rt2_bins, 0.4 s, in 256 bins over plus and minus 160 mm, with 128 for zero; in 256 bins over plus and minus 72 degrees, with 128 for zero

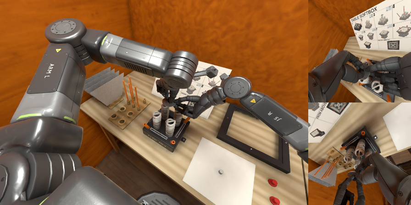R 437 147 1025, -18 97 -15, -5 -16 -98, 0, tips 14 38 124, 22 51 125, 5 53 125, -11 43 55, -22 42 51. L 429 177 1044, 0 0 -100, -77 -64 0, 6, tips 15 -34 124, 23 -54 125, 6 -57 126, -10 -40 61, -21 -39 55. Base. Head 30 43. Camera 81 43 1393, 60 37 -71, 50 -86 -2

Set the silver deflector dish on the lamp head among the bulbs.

0 128 128 128 128 128 128 246 126 115 132 129 136 131 128 135 131 128 128 128 128 128 128 128 128 128 128 128 128 255 128 128 128 128 128 128 128 128 128 127 127 127 128 127 126 128 128 128 128 128
